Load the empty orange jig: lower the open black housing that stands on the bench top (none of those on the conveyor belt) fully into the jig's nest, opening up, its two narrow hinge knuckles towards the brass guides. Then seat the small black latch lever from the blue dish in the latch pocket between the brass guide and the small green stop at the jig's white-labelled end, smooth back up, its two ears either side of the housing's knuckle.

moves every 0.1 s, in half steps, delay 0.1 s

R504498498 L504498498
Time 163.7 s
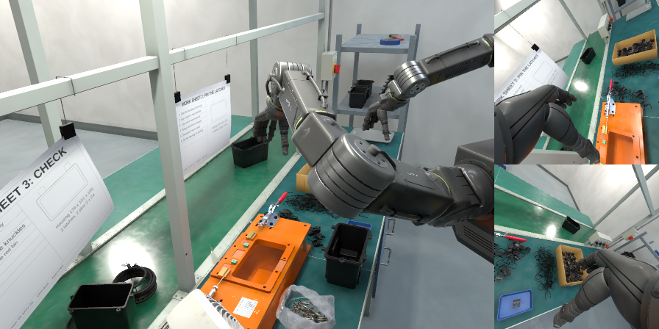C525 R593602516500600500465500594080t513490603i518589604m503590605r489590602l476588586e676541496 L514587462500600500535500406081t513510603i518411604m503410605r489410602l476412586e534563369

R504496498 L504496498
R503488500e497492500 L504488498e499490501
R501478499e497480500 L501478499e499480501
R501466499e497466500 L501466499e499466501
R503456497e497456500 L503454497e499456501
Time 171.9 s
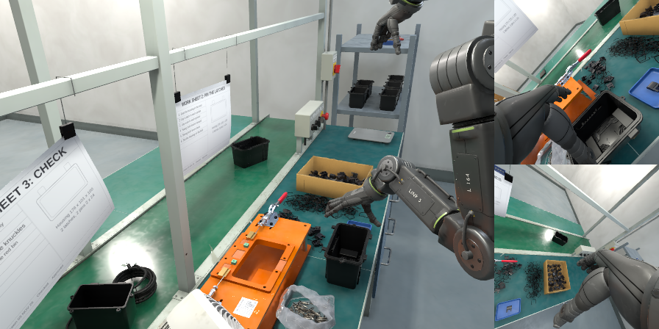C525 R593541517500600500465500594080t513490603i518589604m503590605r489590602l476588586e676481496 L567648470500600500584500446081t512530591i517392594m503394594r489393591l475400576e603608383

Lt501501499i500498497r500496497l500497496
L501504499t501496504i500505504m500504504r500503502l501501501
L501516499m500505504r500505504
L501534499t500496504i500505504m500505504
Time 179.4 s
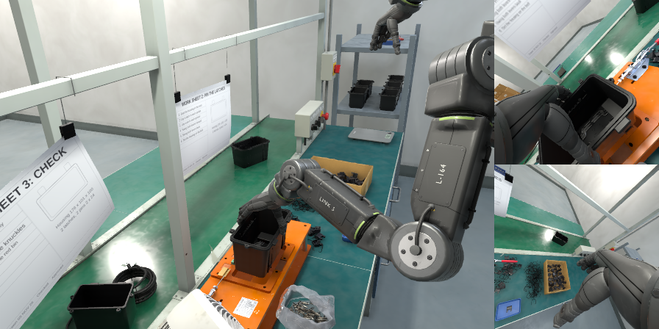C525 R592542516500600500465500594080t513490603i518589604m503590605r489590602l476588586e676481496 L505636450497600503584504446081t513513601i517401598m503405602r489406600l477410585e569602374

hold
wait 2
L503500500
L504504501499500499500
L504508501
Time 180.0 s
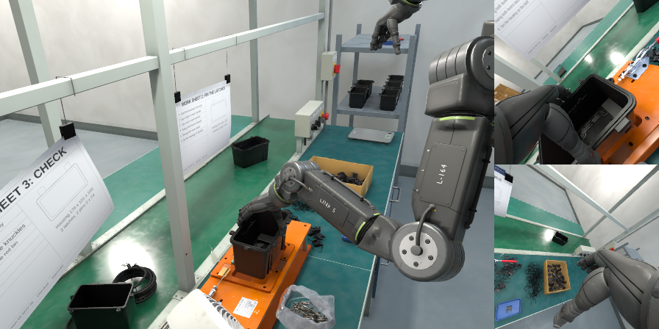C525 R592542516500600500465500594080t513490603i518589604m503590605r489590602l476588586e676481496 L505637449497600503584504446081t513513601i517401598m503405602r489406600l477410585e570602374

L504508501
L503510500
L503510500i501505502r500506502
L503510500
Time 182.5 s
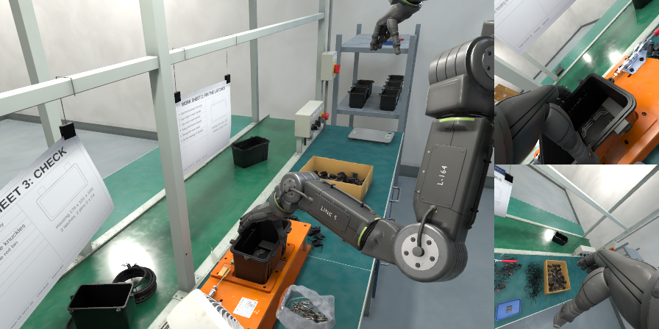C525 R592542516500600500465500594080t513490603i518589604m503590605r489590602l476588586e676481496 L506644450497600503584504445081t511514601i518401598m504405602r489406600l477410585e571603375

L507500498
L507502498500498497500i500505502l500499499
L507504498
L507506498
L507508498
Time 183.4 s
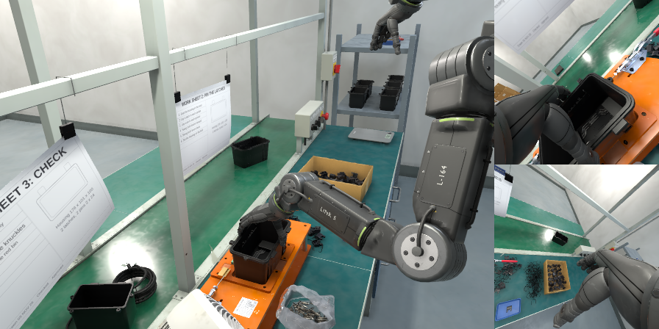C525 R592542516500600500465500594080t513490603i518589604m503590605r489590602l476588586e676481496 L506644450498600503584504446081t512513601i517400597m503405603r489405600l477411584e571603375

L504496498
Lt500491502r500508503
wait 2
L501500499499496499500
L500500500t499491502r501509503
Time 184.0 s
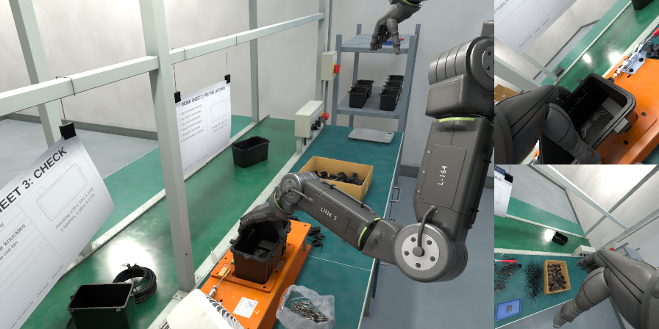C525 R592542517500600500465500594080t513490603i518589604m503590605r489590602l476588586e676481496 L506644450497600503583504445081t514513601i517400598m503405603r489406600l477410584e571603375

L500502500
L500506500499498499500
L500510500
hold
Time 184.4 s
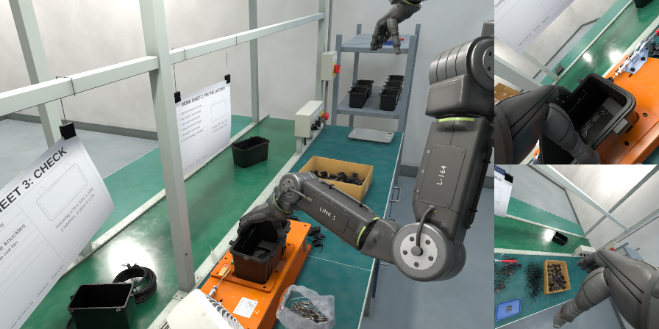C525 R593541516500600500465500594080t513490603i518589604m503590605r489590602l476588586e676481496 L505645450498600502584503446081t513513601i517401598m503406603r489406601l477410584e571603376

L503506500
L504496498
hold
Lt499491502i502505502
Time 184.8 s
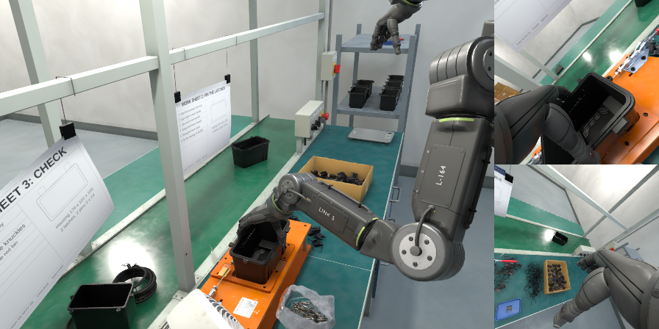C525 R592542516500600500465500594080t513490603i518589604m503590605r489590602l476588586e676481496 L505645450498600502584503446081t513513601i517401598m503406603r489406601l477410584e571603376

hold
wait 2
L506496500
L506492500
L506488500
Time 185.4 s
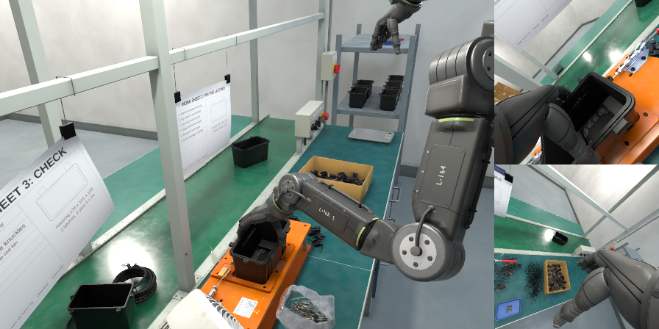C525 R592541516500600500465500594080t513490603i518589604m503590605r489590602l476588586e676481496 L505645450498600502584503446081t513513601i518401598m503406603r489406601l477410584e571603376

L504488498
hold
hold
L501496499
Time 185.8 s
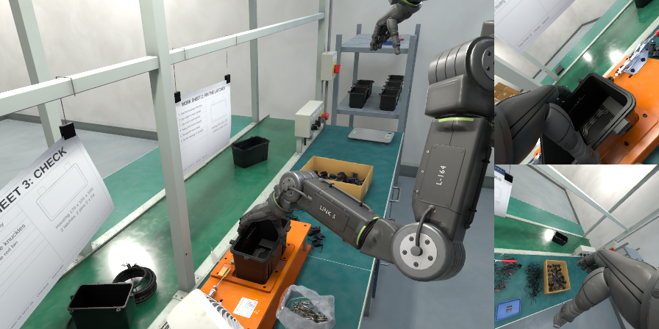C525 R592542517500600500465500594080t513490603i518589604m503590605r489590602l476588586e676481496 L505644450498600502584503446081t513513601i518401598m503406603r489406601l477410584e571603376

hold
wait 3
L504496498t497490503i500505503
hold
hold
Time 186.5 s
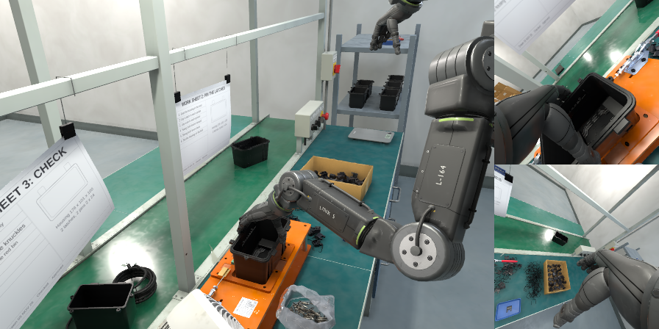C525 R592542517500600500465500594080t513490603i518589604m503590605r489590602l476588586e676481496 L505643450498600502584503446081t513513601i518401598m503406603r489406601l477410584e571603376

L504496498
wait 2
L503498500497498500500
L501500501490496502500
L503502503489496504500t500488503i500503501m500504501r500507502
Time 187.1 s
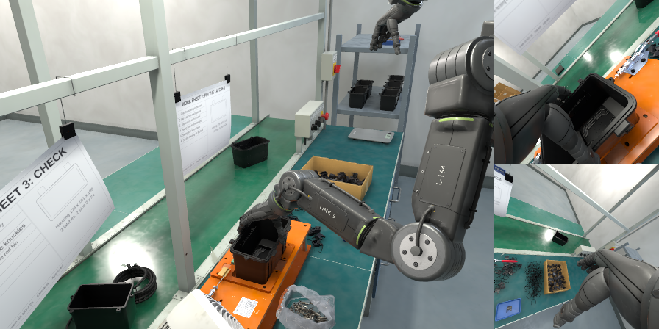C525 R592542516500600500465500594080t513490603i518589604m503590605r489590602l476588586e676481496 L505643450498600502584503447081t512515601i518402598m503406603r489407601l477410584e571603376

L506502500
L507502498
L505504497
L504506498
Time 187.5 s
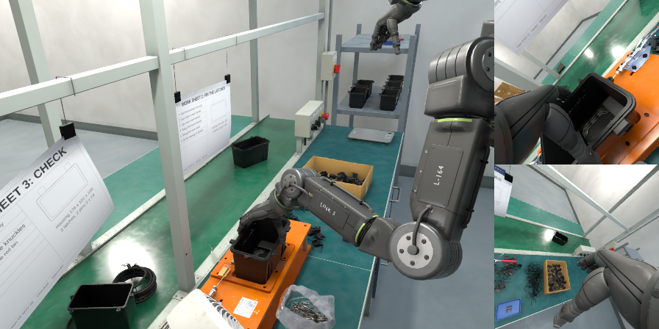C525 R592542517500600500465500594080t513490603i518589604m503590605r489590602l476588586e676481496 L505644450496600498585502448081t512514601i518401598m503406603r489406601l477410584e571604377

L503496500500500500500i500505503r501509503
L504496498
hold
hold
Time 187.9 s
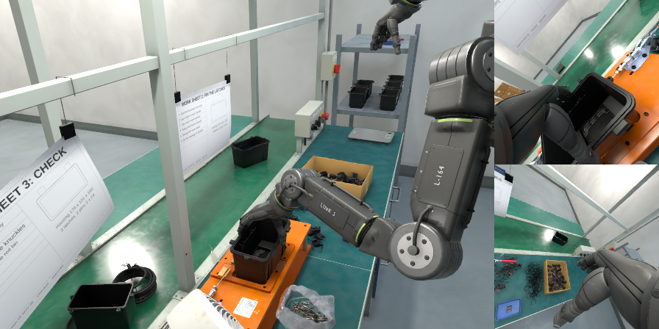C525 R592542516500600500465500594080t513490603i518589604m503590605r489590602l476588586e676481496 L505644450496600498585502447081t512513601i517401598m503406603r489406601l477410584e571604377

hold
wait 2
L504500498497498500500
L503504500
L500506500496498499500
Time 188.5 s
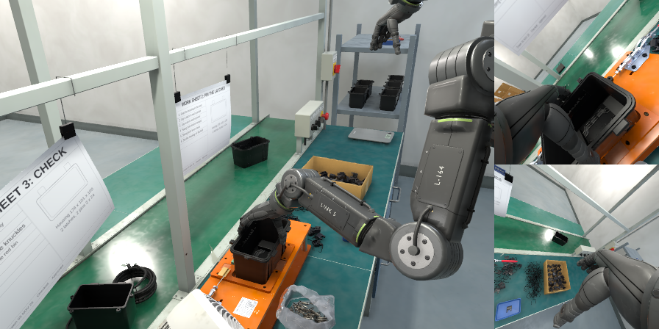C525 R592541516500600500465500594080t513490603i518589604m503590605r489590602l476588586e676481496 L505644450495600497585502448081t512514601i517400598m504406603r489406601l477410584e571604377

L500510500
L500510500
Lt502489503i501505502m499505501r500509502
L504496498
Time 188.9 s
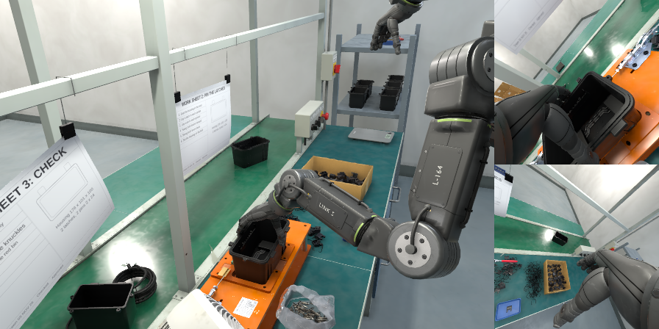C525 R593541516500600500465500594080t513490603i518589604m503590605r489590602l476588586e676481496 L505645450496600496585501448081t511514601i517400598m504406603r489406601l477410584e570604378

L507494498
hold
hold
hold
hold
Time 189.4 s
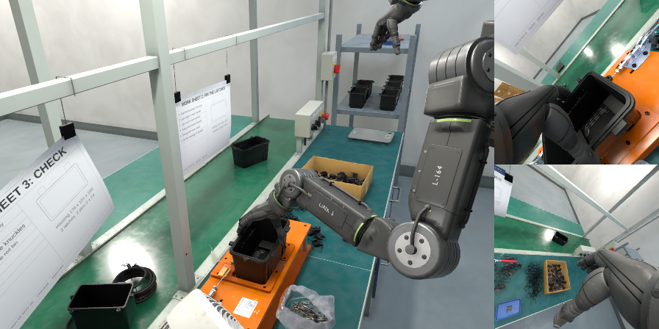C525 R592542517500600500465500594080t513490603i518589604m503590605r489590602l476588586e676481496 L505645450496600496585501448081t512514601i517401598m503406603r489406600l477410584e570604378

L506494500500498500500
L506490500
L506488500499498501500
L506488500496498504500
L506490500495498506500
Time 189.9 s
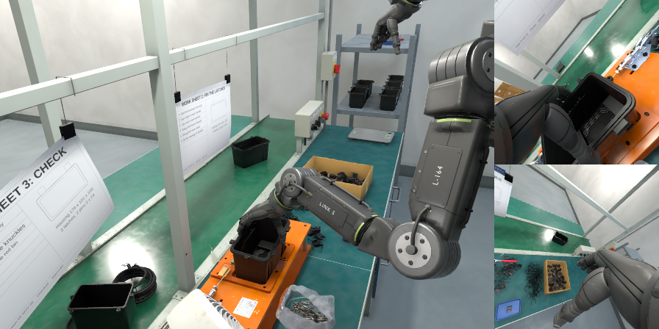C525 R592542517500600500465500594080t513490603i518589604m503590605r489590602l476588586e676481496 L505644451496600496585501448081t513514601i518401598m503406603r489406601l477410584e570604378

L506492500495496506500
L506494500496496504500t498489503r501507502
L504494501496498504500
L504494501496498504500t496488503m500504501r501506502
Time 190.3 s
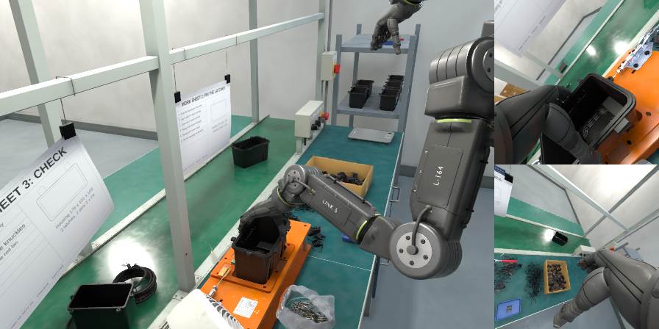C525 R593541516500600500465500594080t513490603i518589604m503590605r489590602l476588586e676481496 L506643451493600493586503449081t515514601i518401598m503406603r489407601l477410584e571605379

L504494501495500503500
hold
L504496498499500501500
hold
